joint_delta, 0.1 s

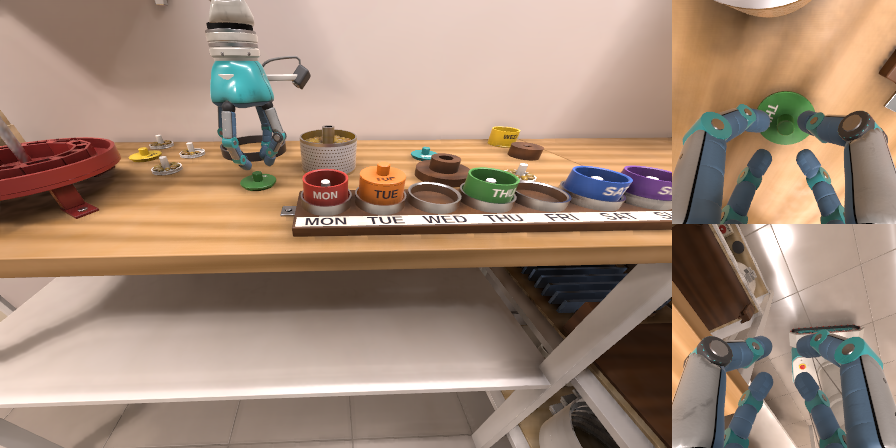R joints 47 129 -74 110 116 -62 -141, 241 -619 103, 1 1 -100, -65 76 0, 30, tips 0 -22 123, 22 0 123, 0 21 123, -22 0 123. L joints 71 59 -66 99 -94 88 -36, 477 263 47, -1 0 -100, 1 -100 0, 33, tips 0 23 123, 24 0 123, 0 -23 123, -24 0 123. Torso joints 423. Base. Head 18 34. Camera 161 27 173, 79 25 -56, 31 -95 0

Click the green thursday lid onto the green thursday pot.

R500500500500500500500501t500499500i501500500m500500500r500500500 L493498497501493493502494t500495500i496500500m500505500r505500500 E499500
